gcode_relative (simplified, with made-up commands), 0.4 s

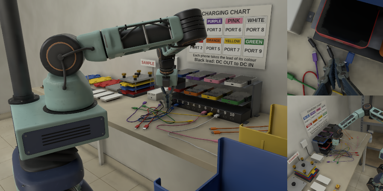R 559 270 23, 19 22 -96, 75 -66 0, 1. Base. Camera -117 -689 417, 47 84 -28, 87 -50 -3

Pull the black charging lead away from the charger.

G91 G1 X-4.0 Y0.4 Z6.9 A0.9 B-0.6 C1.0 S0.1
